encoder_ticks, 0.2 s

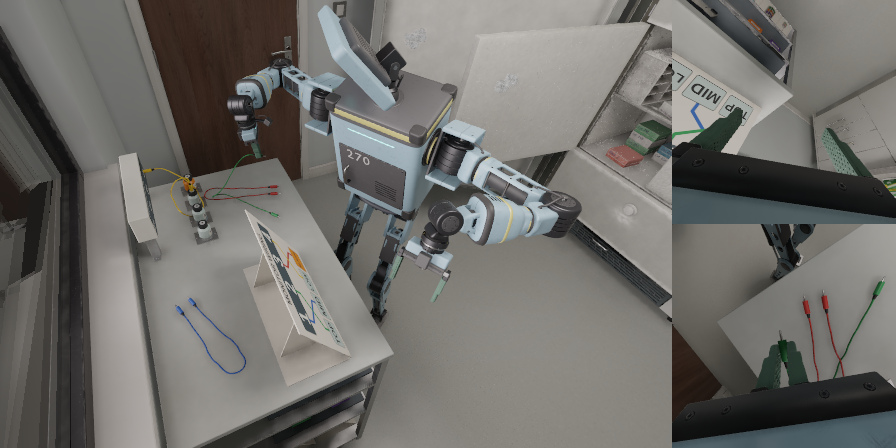R joints 112 118 -97 135 -80 92 -113, 185 -455 124, -8 21 -98, 76 65 8, 11. L joints 119 75 -96 127 -102 78 -126, 441 339 200, 42 -1 -91, 1 100 -1, 110. Torso joints 488. Base. Camera 1050 454 1031, -59 -36 -73, -56 83 5
3319,3394,940,3586,1134,3097,757,11,3398,2898,952,3493,885,2937,609,110,488,0,0,2048

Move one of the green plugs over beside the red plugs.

3277,3395,842,3598,1081,3046,734,0,3401,2898,954,3494,886,2939,609,110,487,0,0,2048
